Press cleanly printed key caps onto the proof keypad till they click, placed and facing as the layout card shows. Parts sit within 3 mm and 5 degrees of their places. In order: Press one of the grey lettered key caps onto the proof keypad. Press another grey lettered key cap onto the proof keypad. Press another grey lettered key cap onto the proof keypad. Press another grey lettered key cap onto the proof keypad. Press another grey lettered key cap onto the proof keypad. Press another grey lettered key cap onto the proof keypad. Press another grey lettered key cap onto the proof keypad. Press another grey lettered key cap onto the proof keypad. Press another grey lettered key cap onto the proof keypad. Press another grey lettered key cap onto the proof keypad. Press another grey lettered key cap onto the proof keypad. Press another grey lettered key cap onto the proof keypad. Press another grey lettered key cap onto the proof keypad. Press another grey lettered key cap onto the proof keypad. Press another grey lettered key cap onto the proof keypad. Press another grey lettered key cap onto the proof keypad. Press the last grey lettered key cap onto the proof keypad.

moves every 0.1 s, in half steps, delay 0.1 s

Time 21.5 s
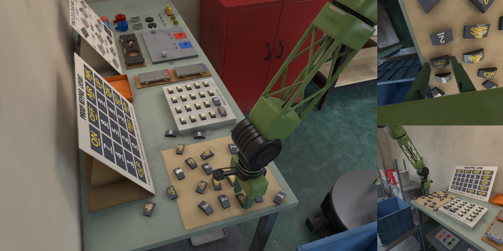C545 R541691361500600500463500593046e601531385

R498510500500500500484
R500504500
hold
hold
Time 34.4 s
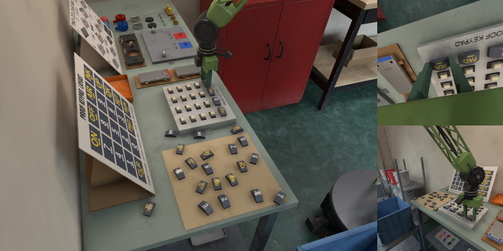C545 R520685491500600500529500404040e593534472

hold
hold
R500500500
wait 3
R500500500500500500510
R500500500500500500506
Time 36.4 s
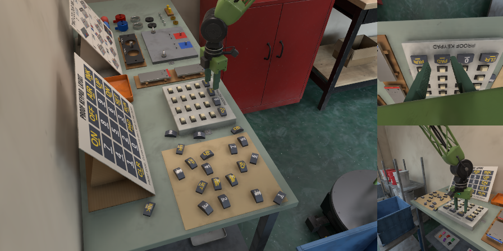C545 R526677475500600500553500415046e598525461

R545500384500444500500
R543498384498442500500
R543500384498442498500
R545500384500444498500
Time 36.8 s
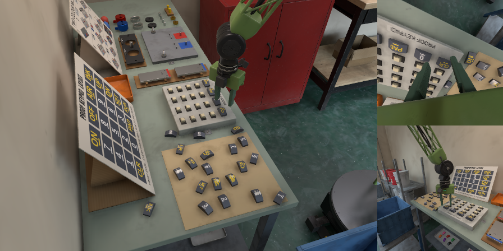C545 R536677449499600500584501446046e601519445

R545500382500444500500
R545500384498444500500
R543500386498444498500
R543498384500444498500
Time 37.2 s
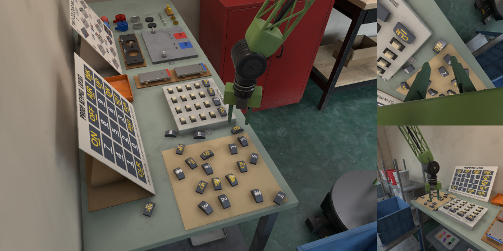C545 R545677423500600500599501486046e605515428

R545500382500444500500
R543502384498442500500
R543508386498442500500
R545520384500444500500
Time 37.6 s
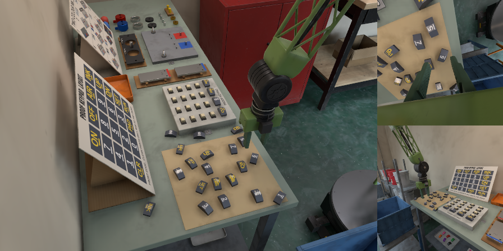C545 R555677398500600500596500530046e610513410

R545530384500446500500
R541538389500446498500
R537536405498452498500
R527528430498466500500
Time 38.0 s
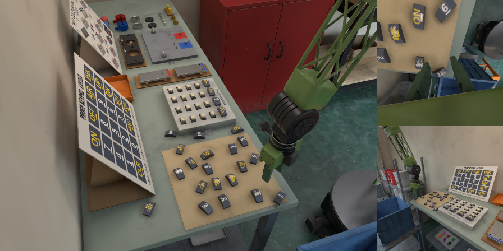C545 R564683373500600501575500566046e612516391

R516516461500482500500
R505506484500492500500
R500502496
hold
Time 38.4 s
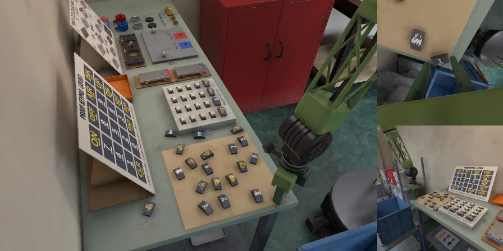C545 R568687363500600501562500578046e613519382

hold
R502510500
R502518500
R500522500
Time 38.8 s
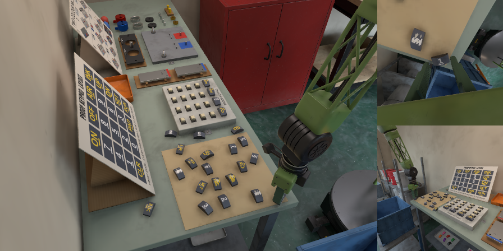C545 R568688363500600500562500579046e612520382

R500520500
R500516500
R500508500500500500484
R500502500
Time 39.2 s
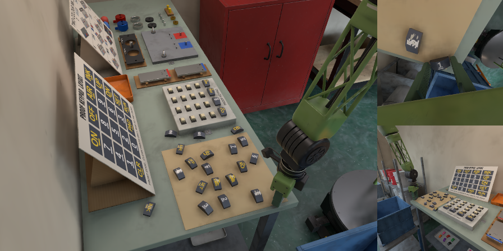C545 R569692362500600500562500578046e610523381

hold
hold
hold
hold
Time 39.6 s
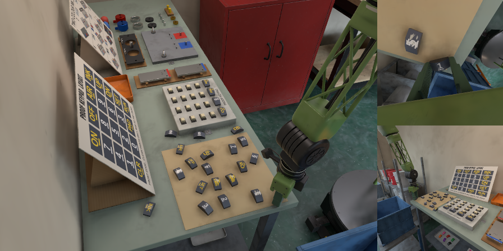C545 R569693363500600500562500578040e610523381

R500498502
R493478515500494500500
R480458536500488500500
R463442569500478500500
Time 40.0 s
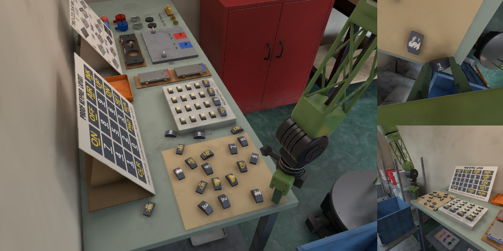C545 R567689365500600500559500580040e610522383

R449440594500470500500
R439450609500464500500
R437468615500462500500
R437486617500462500500
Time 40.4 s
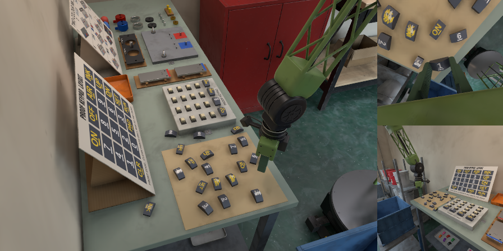C545 R556678386500600500539500592040e611514399

R437494615500462500500
R439500615502462500500
R437502615502462500500
R439502617500460500500
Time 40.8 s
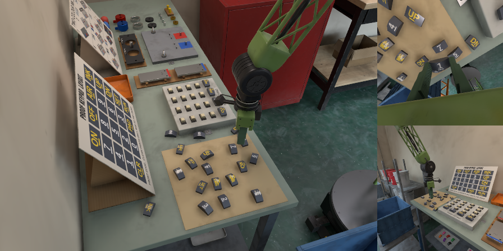C545 R542677411500600500511500599040e605516417

R439506615500462502500
R439510611502464502500
R444512601502466500500
R459512576500474500500
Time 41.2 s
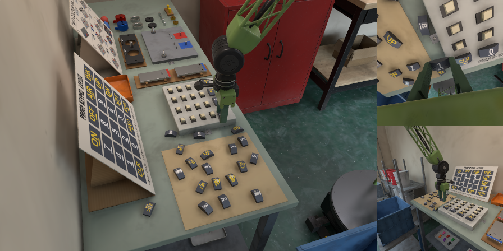C545 R529678436500600500482500598040e599521434

R473508550500484502500
R488504523502492502500
hold
hold
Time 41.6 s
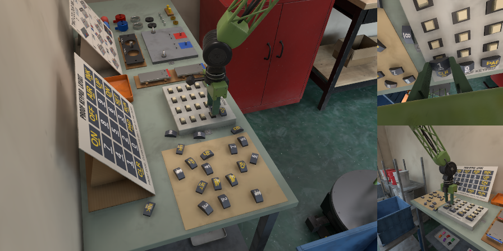C545 R524680445500600500471500596040e596526442

hold
R500508498
R500518498
R500522500
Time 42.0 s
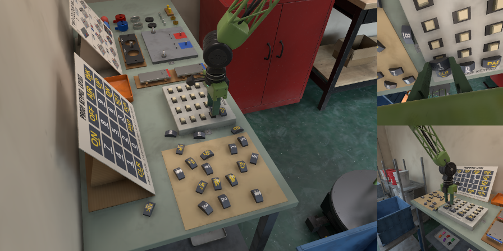C545 R524681445500600500471500596040e595526442

R500520500
R500518500
R500518500
R500516500
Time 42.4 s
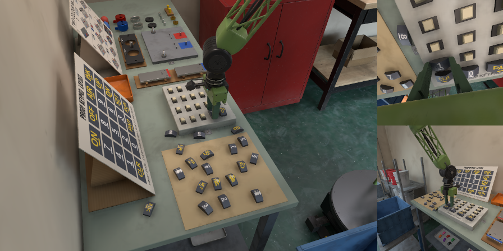C545 R524685445500600500471500596040e593529442

hold
R500506498
R500496498
R500494498
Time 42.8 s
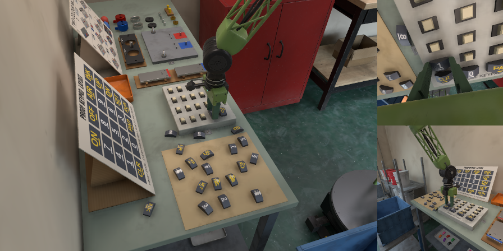C545 R524685445500600501472499596040e593529442

hold
hold
R500500500500500500500
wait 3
R500500500500500500510
R500500500500500500506
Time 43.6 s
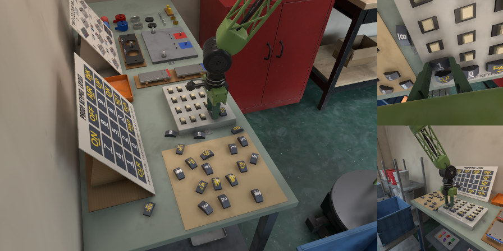C545 R524685445500600501471499596040e593529442

hold
hold
R500494500
R500478498498500500500
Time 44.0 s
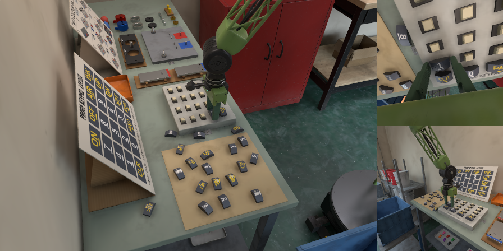C545 R524685445500600501471499596046e593529442

R500464496
R501464494500502500500
R500474478500510500488
R501486448500526500500
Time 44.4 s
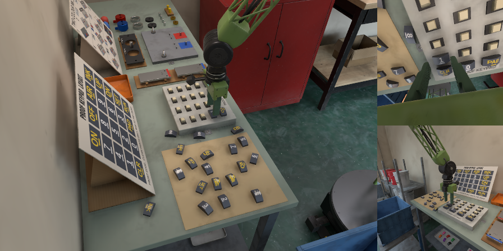C545 R524678444500600500473500596046e596525442

R504494416500542500484
R504498390500554500500
R506500376500562500500
R506500370500564500500
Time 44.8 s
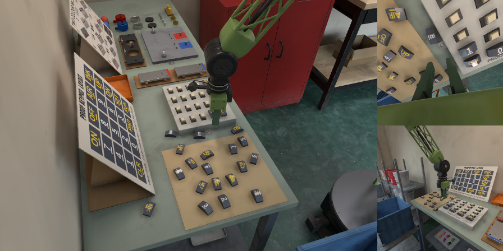C545 R525677424500600500507500600028e597523430

R506502370498564500500
R506504372498564500500
R506510372500566500500
R506522370500566500500
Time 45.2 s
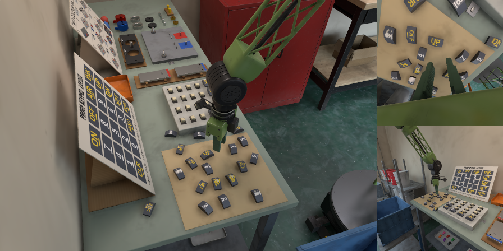C545 R526678396500600500553500585028e599525412

R506532372498564500500
R506540378498560500500
R504538394500554500500
R503530424500538500500
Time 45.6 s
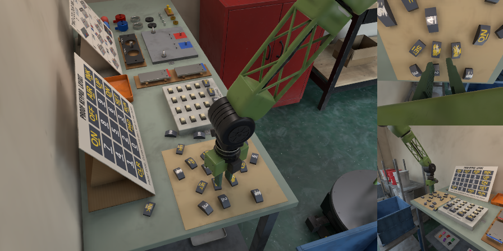C545 R528685368500600500586500551028e598532394

R502516456498522502500
R502506482498510502500
hold
R500500500
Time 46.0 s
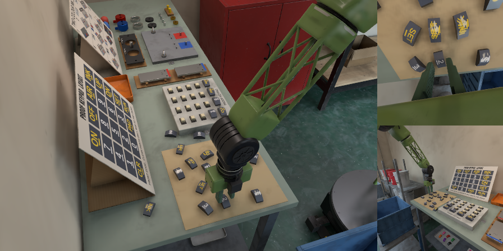C545 R528688360500600500593500538028e597536386

hold
R500502500
R500512500
R498520500
R498522500
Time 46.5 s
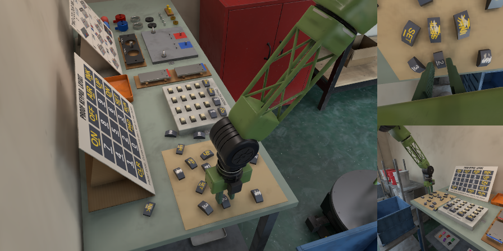C545 R528690360500600500593500538028e597537386

R500518502
R500514500
R500508500500500500483
hold
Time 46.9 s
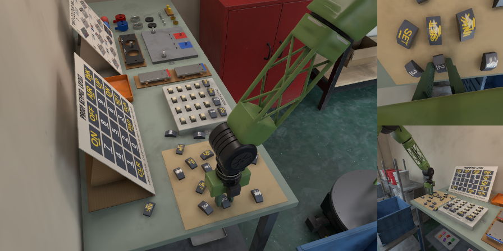C545 R528693360500600500593500538027e595539385

hold
hold
R499492506500496500500
R498472520500484500500
